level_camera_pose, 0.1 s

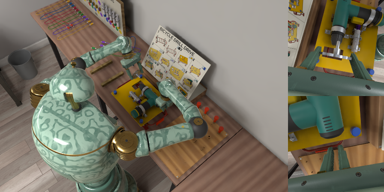R 117 1235 755, 0 100 0, 78 0 63, 12. L -49 1175 958, 34 85 -41, -77 0 -64, 70. Base. Camera 1349, 0 83 56, 100 0 0
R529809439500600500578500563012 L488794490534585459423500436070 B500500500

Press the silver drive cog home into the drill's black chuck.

L488794490534585459423500436060
